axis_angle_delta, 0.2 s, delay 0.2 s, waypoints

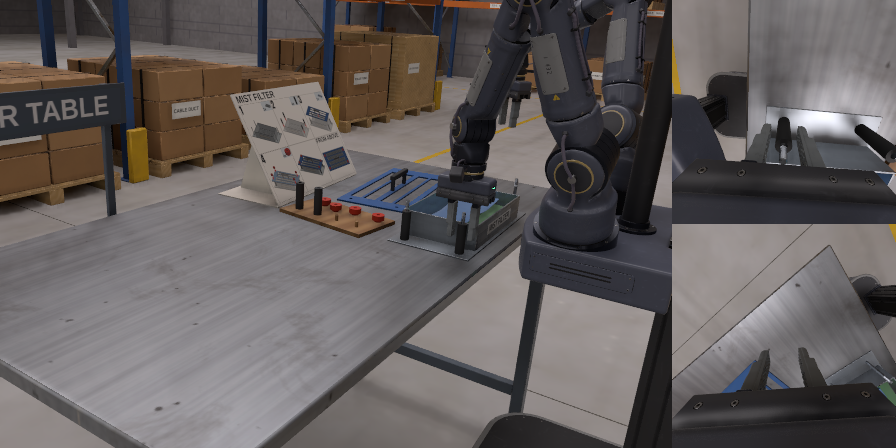R 389 -413 192, 0 0 -100, -82 57 0, 38. L 273 202 52, 0 -1 -100, 100 0 0, 34. Base. Camera -144 1409 491, 49 -81 -33, -85 -53 5

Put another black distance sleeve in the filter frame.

right position: 0.0 0.1 0.0; rotation: -0.31 0.61 0.74 0.9
left position: 0.0 0.0 1.4; rotation: 0.55 -0.25 -0.79 0.6
base: 0.0 0.1 0.0
